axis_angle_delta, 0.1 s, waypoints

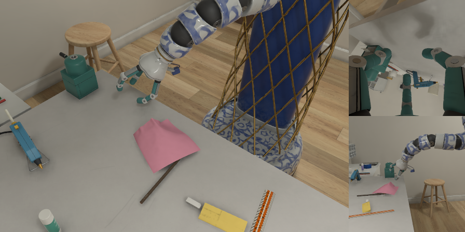R 673 -170 62, 41 -49 -77, 78 63 2, 65, tips 0 -41 147, 35 20 146, -35 20 146. Camera 1129 370 618, -56 -46 -69, -64 77 1

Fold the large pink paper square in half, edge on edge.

position: 0.3 0.2 1.2; rotation: 0.79 0.58 -0.20 9.9; gripper: 6.5; thumb: 0.0 0.0 0.0; index: 0.0 0.0 0.0; middle: 0.0 0.0 0.0
